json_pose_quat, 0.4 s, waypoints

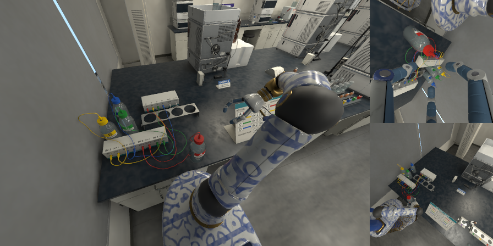R 323 -231 367, 12 72 -68, 5 68 73, 66, tips 0 -41 146, 36 21 147, -36 21 147. Base. Camera 13 123 796, 62 -23 -75, -35 -94 0
{"arm": {"position": [0.323, -0.231, 0.367], "rotation": [0.045, 0.044, 0.916, 0.396], "gripper": 0.066, "thumb": [0.000, -0.041, 0.146], "index": [0.036, 0.021, 0.147], "middle": [-0.036, 0.021, 0.147]}, "base": [0.000, 0.000, 0.000]}

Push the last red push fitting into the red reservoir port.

{"done": true}
